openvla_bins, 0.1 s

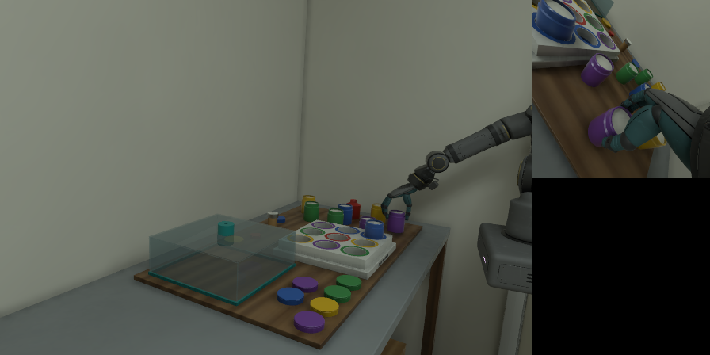R 430 127 1334, -4 98 18, -96 -9 28, 47, tips 13 9 105, 18 68 105, 3 68 105. Base. Camera 420, 4 -98 -18

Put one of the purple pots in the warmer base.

122 114 120 128 128 128 101 129 127 128 128 128 128 128 128 128 128 128 128
